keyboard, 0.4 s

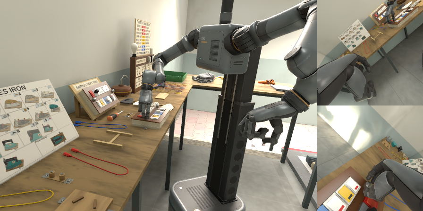R -43 392 1067, -1 100 1, -12 1 -99, 23, tips 17 27 123, 25 66 125, 6 66 124, -13 41 66. L 295 262 535, 0 100 0, 95 0 -32, 11, tips 17 -27 108, 26 -66 109, 6 -44 75, -13 -40 67. Base. Camera 463, 2 30 95, 100 -6 0

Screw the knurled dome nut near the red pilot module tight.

R> w1 q40 x1
